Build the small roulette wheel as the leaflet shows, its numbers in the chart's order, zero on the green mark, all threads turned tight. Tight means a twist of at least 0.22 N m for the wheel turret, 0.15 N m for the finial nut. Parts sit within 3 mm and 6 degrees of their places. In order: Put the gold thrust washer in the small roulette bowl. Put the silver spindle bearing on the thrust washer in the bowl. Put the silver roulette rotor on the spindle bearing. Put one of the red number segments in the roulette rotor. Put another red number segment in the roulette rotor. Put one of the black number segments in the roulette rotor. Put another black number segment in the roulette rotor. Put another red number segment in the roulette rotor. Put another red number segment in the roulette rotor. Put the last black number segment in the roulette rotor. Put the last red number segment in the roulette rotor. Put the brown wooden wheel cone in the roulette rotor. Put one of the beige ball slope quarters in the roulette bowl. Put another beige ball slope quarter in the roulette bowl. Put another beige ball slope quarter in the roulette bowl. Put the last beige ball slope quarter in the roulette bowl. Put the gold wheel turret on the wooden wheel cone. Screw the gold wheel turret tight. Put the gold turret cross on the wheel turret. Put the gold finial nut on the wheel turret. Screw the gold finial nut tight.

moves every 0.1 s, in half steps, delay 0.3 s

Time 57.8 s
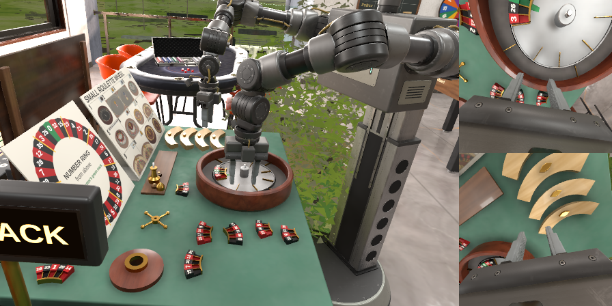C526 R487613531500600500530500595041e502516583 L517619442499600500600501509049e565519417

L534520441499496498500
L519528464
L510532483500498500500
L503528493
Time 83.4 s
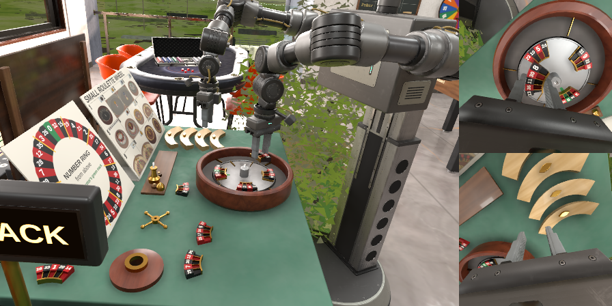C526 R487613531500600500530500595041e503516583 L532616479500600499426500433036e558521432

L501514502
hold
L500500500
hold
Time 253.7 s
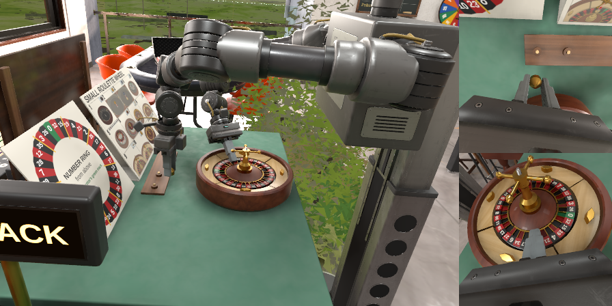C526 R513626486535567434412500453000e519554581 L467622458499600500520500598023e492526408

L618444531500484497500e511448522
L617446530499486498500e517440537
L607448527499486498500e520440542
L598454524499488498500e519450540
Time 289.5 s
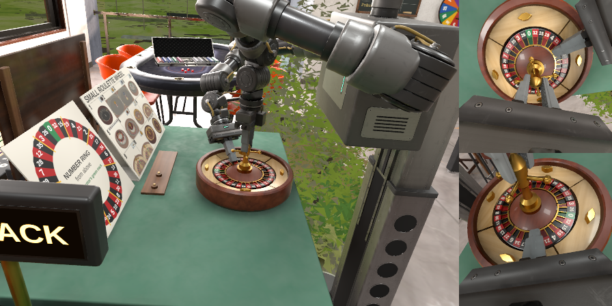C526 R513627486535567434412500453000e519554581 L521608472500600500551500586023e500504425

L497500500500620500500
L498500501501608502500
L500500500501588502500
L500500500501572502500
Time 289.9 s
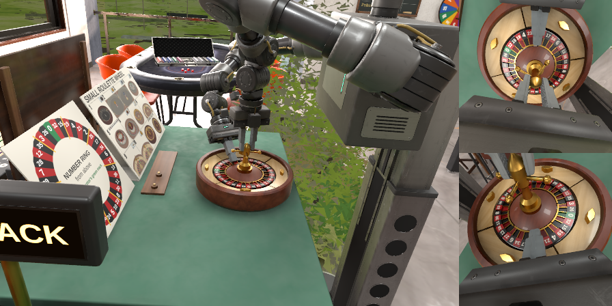C526 R513626486535567434412500453000e519554581 L521608472501600500595499532023e501500427

L497500500501566502500
L497500500500566500500e510484507
L497500500500568500500
L500500500500568500500e501500502
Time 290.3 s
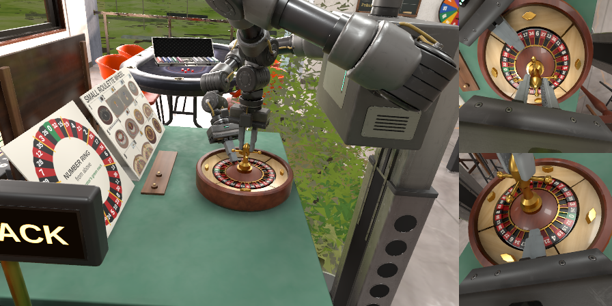C526 R513626486535567434412500453000e519554581 L521608472500600500592499461023e503498428

L500500500500568500500e491514494
L500500500500554500500
L499500498500530500500
hold
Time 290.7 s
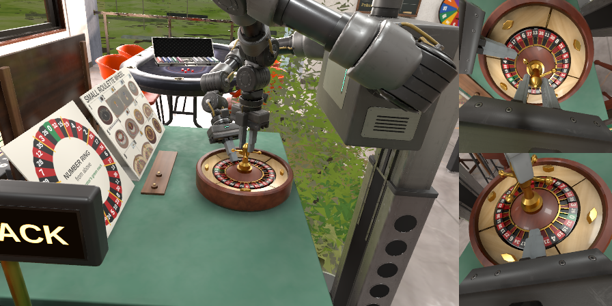C526 R513627487535567434412500453000e519554581 L521608472500600500571500429024e504496429

hold
hold
L500500500500500500514
hold
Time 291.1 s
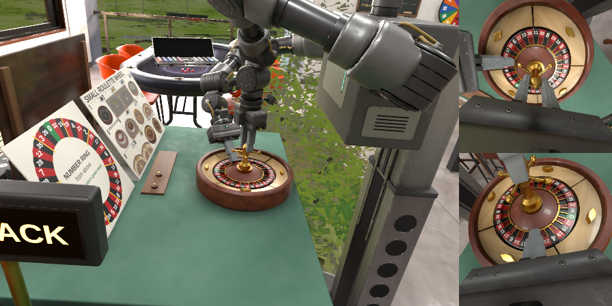C526 R513627486535567434412500453000e519554581 L521608472500600500547500412024e503497428

hold
hold
L498500501
hold
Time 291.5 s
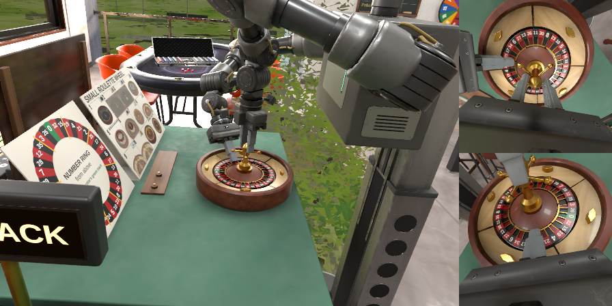C526 R513627486535567434412500453000e519554581 L521608472500600500547500412037e503497428

hold
hold
R498494501 L500492500500500500522
R498490501 L500480500
R498484501 L500462500
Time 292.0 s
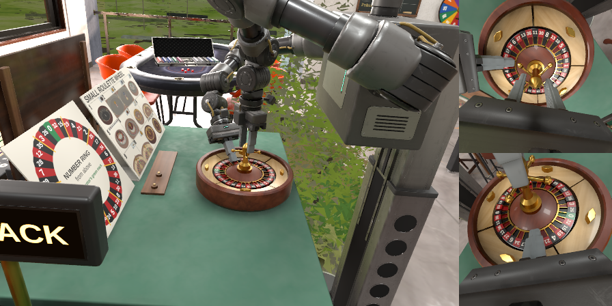C526 R513627486535567434412500453000e519554581 L520608472500600500547500412037e503497429

R502480499 L499448496
R502470499 L498444484
R501462502 L497452468
R500448510504500502500 L491470443
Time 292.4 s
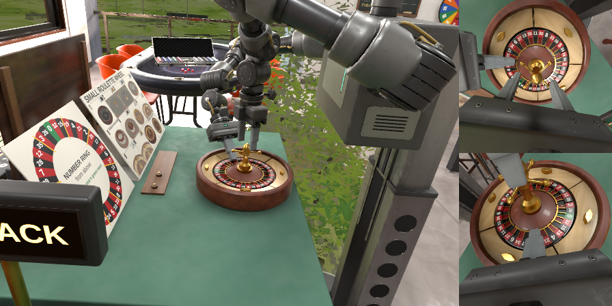C526 R512625487535567434412500453000e519553582 L520603472500600500547500412059e504495427

R501438522508500504500 L485486420
R497438544516500508500 L481496398
R496446567524500513500 L477496381e490488387
R496460594532500517500 L476496370e497488372
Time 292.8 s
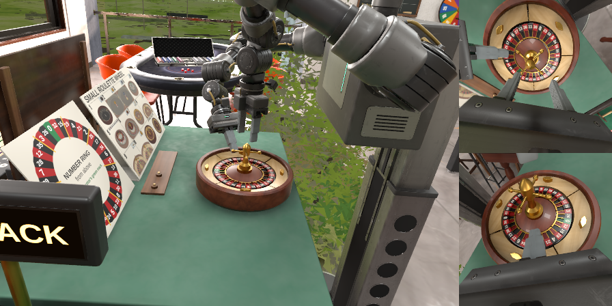C526 R513616488534568435412500453000e519549584 L519594464500600500547500412059e505487419

R497472613538500519500 L476496367e506492363
R496482616538500519500 L478496376e512498369
R495484607537498518500 L480496389e518502381
R496488587530498515500 L482498410e519502403
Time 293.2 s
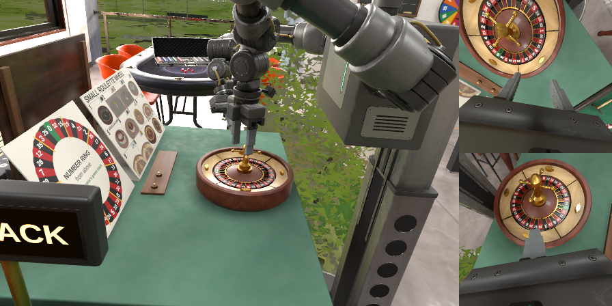C526 R512607500528579445411499454000e522536590 L515594444500600500547500412059e503485398

R497490568525498511500 L486498429e520502424
R498494548517500507500 L491498450e516502450
R498496531511500505500 L495498469e510502469
R499498516 L498500487e503500488
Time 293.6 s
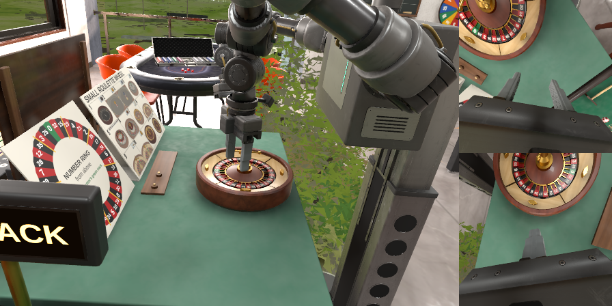C526 R511603522517593468412499453000e528526596 L511593420500600500547500412059e506485373

hold
hold
hold
hold
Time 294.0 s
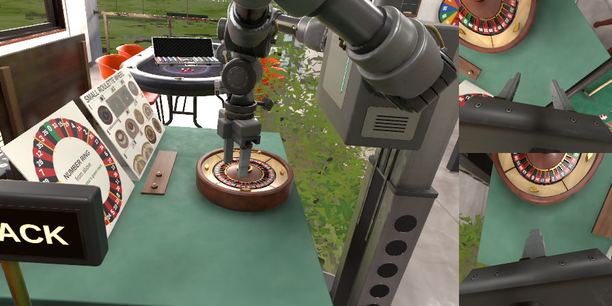C526 R511602527514596474412500453000e530523597 L510593414500600500547500412059e508485366

R502500499500500500540
R500500500500500500540
R500500500500500500540
R500500500500500500540
R502500499500500500540
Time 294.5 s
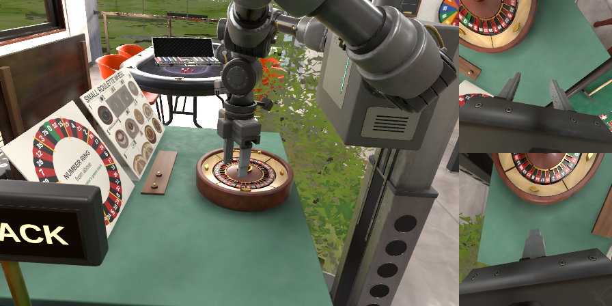C526 R511602527514596474412500453000e530523597 L510593414500600500547500412059e508485366

R502500499500500500528
R500500500
hold
hold
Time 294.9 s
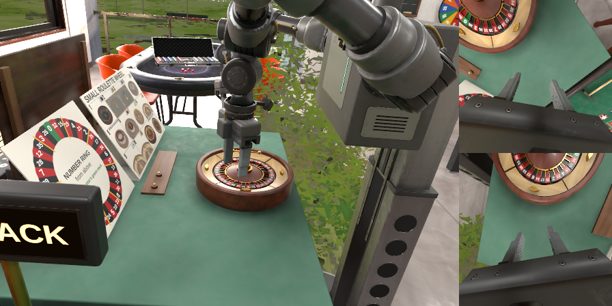C526 R511602527514596474412500453047e530523597 L510593414500600500547500412059e508485366

hold
hold
hold
hold
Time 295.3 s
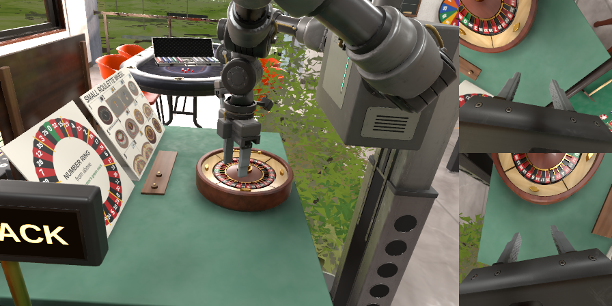C526 R511602527514595474412500453060e530523597 L510593414500600500547500412059e508485366

hold
hold
hold
hold
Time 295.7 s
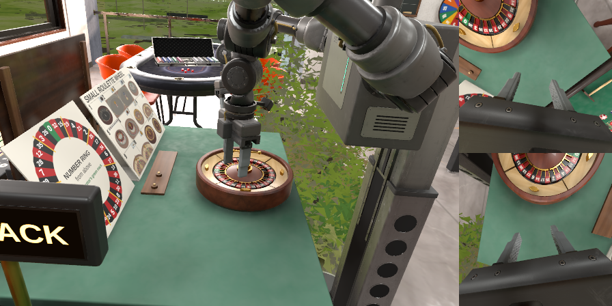C526 R511602527514595474412500453060e530523597 L510593414500600500547500412059e508485366

done
